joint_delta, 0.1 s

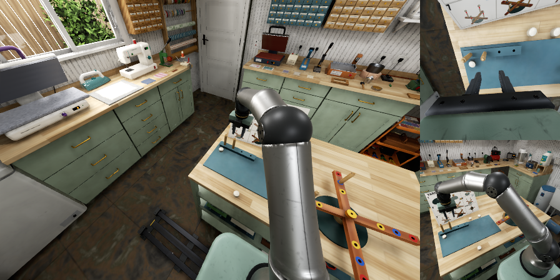R joints -38 41 -8 74 6 66 31, 561 333 189, 0 0 -100, -3 -100 0, 40. Torso joints 585. Base. Camera 2 190 727, 59 34 -73, 50 -87 0

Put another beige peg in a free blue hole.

R483571506384502541531500 B500500500
